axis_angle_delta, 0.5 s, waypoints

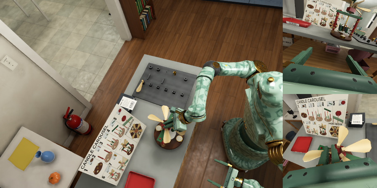R 668 70 250, 76 2 -64, -1 -100 -5, 10. L 432 289 17, 87 -47 -17, -47 -88 4, 110. Base. Camera 598 398 1263, 18 -46 -87, -98 1 -20

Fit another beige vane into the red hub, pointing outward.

right position: 0.1 0.0 -1.1; gripper: 0.0
base: 0.0 0.0 0.0
